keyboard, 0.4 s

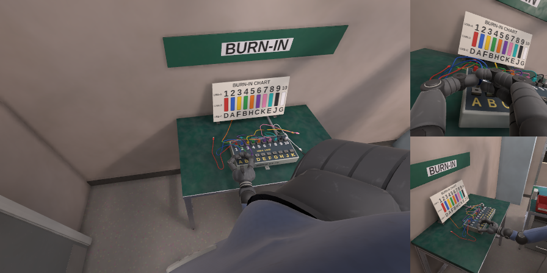R 190 858 584, -2 9 100, 98 -19 4, 0, tips 0 -11 158, 15 3 158, -15 14 163. Base. Head -35 50. Camera 953, 0 77 64, 100 0 0

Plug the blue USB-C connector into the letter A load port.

> d2 f1 w2
